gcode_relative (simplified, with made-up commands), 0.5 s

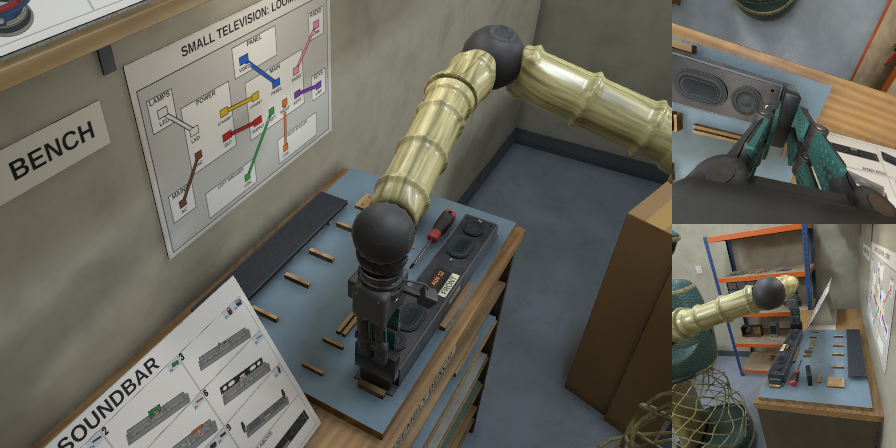R 691 71 125, 0 0 -100, 37 93 0, 20. Base. Camera 631 727 897, 15 -77 -62, -98 -18 -1

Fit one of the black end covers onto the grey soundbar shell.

G91 G1 X0.0 Y-0.5 Z-8.5 A0.0 B0.0 C0.0 S11.4
